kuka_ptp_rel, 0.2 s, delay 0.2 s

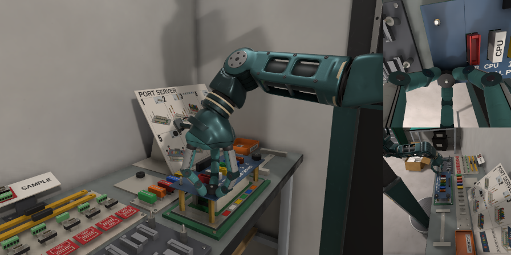R joints 67 -24 122 35 -78 118, 211 -148 89, -1 1 -100, -100 10 1, 21, tips 0 -20 151, 15 9 150, -16 9 151. Torso joints 813. Base. Camera 415 270 320, -35 -91 -22, -93 37 -3

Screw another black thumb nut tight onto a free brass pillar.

PTP_REL {A1 -5.01, A2 -1.10, A3 0.32, A4 -9.42, A5 5.22, A6 15.41}
GRIP(24.0)
SET_thumb({thumb_x 0.0, thumb_y -2.1, thumb_z -0.1})
SET_index({index_x 2.4, index_y 2.2, index_z 0.3})
SET_middle({middle_x -2.6, middle_y 2.3, middle_z 0.3})
